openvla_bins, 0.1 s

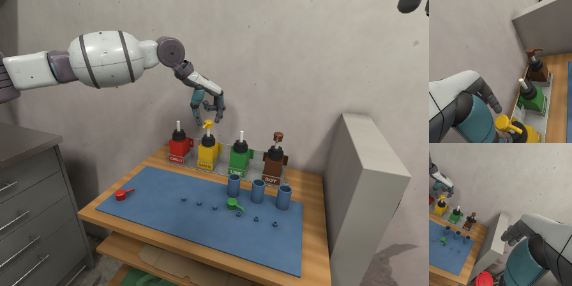R 175 -122 173, -2 90 44, 46 -38 80, 119, tips 21 -14 152, 30 130 154, 6 130 155. L -21 -82 801, -1 89 45, -92 17 -36, 25, tips 21 -27 153, 22 -90 154, 9 -54 90. Camera 472, 2 -90 -44

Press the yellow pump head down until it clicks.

128 128 128 128 128 128 255 128 128 128 128 128 128 128 128 128 128 122 125 128 128 128 54 128 128 128 128 128 128 128 128 129
